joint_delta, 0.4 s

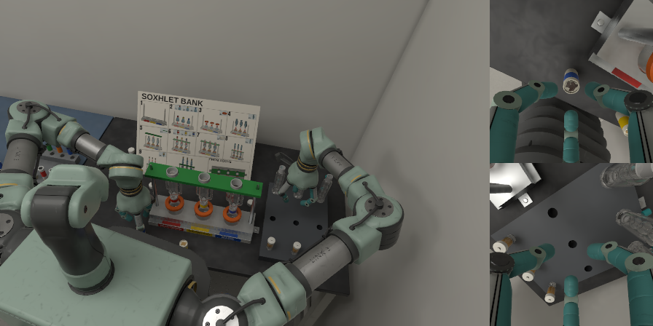R joints 102 42 -110 86 -108 94 -116, 556 -279 151, 0 1 -100, 64 -77 0, 44, tips 0 -30 146, 26 15 146, -26 15 146. L joints 88 39 -101 137 -131 100 48, 332 148 90, 0 0 -100, 94 -34 0, 37, tips 0 26 146, 23 -13 147, -23 -13 147. Torso joints 341. Base. Camera -136 -253 1008, 66 14 -74, 32 -94 10

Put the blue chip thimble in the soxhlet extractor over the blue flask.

R500500500500500500500499t500500500i499500500m500500500 L473497479497459486508499t500500500i501501500m500500500 B500500500
